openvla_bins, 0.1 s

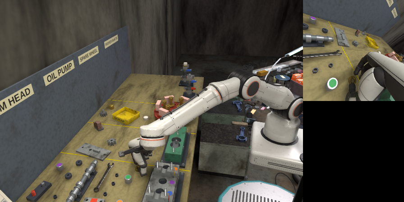R -55 296 1027, 4 89 46, -37 -41 83, 16, tips 24 41 153, 24 95 155, 9 62 103, -14 58 92, -30 56 83. Camera 737, -4 -89 -46

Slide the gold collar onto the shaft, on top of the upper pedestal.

128 130 129 128 128 128 42 128 128 128 128 128 128 128 128 128 128 128 128 128 128 128
